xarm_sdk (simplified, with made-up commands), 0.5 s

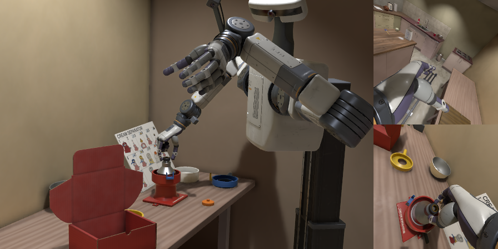R 334 -556 185, -1 0 -100, 98 19 -1, 21, tips 15 22 125, 15 72 126, 6 43 74, -10 40 66, -21 39 59. L 447 512 626, 87 16 -46, 18 -98 1, 96, tips 15 12 123, 21 -106 124, 4 -106 125, -13 -107 122, -28 -104 102. Base. Camera 596 1618 723, -15 -97 -18, -99 15 3
right.set_servo_cartesian([333.6, -556.5, 184.8, -179.6, 0.0, 101.0])
right.set_gripper_position(184)
right.move_thumb(15.0, 22.1, 124.7)
right.move_index(15.0, 72.3, 125.7)
right.move_middle(5.9, 43.5, 73.7)
right.move_ring(-10.0, 40.1, 65.9)
right.move_little(-21.1, 39.5, 59.4)
left.set_servo_cartesian([446.6, 512.0, 626.3, 178.2, -62.5, 12.2])
left.set_gripper_position(850)
left.move_thumb(15.0, 12.0, 123.1)
left.move_index(21.1, -105.7, 124.2)
left.move_middle(4.0, -106.2, 125.3)
left.move_ring(-12.6, -106.9, 121.5)
left.move_little(-28.2, -104.4, 102.2)
base.move(0.0, 0.0, 0.0)

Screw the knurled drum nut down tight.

right.set_servo_cartesian([335.2, -556.2, 185.3, -179.8, 0.1, 93.9])
right.set_gripper_position(4)
right.move_thumb(15.4, 32.3, 122.9)
right.move_index(15.4, 60.7, 124.2)
right.move_middle(5.9, 43.5, 73.2)
right.move_ring(-10.1, 40.2, 65.6)
right.move_little(-20.9, 39.5, 58.4)
left.set_servo_cartesian([447.6, 512.1, 625.7, 178.3, -62.4, 12.2])
base.move(0.1, 0.0, 0.0)
